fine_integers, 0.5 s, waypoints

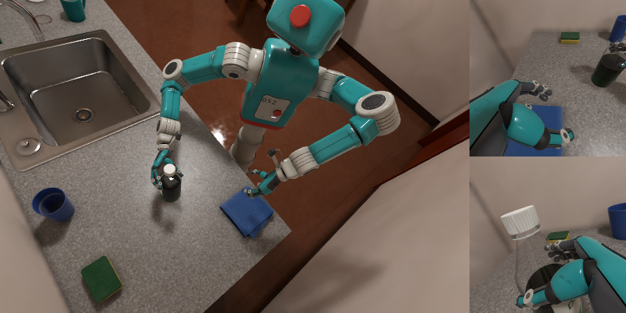R 364 -269 127, 68 67 -29, 71 -70 5, 57, tips 9 -5 82, 15 63 84, 3 61 84, -8 61 81, -20 59 72. L 343 -49 175, -33 -60 -73, -94 20 27, 46, tips 10 -3 82, 15 -59 83, 4 -59 83, -6 -27 43, -14 -26 39. Camera 643 -200 787, -52 14 -85, -11 97 22
36421,-26898,12713,-20431,-8907,-15495,5741,945,-542,8161,1468,6281,8406,296,6097,8381,-845,6144,8101,-2007,5908,7212,34277,-4927,17508,16133,-17939,3100,4620,971,-290,8164,1515,-5931,8294,422,-5869,8276,-642,-2656,4327,-1386,-2568,3900

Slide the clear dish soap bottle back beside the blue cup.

40773,-32874,12849,-22778,-5693,-17254,4267,1233,3545,7749,1369,4813,8476,376,4793,8182,-750,5343,8095,-1979,5838,7195,35808,-2392,15791,19745,-16747,2075,4628,967,-315,8164,1566,-6007,8247,424,-5865,8280,-643,-2656,4333,-1342,-2575,3832
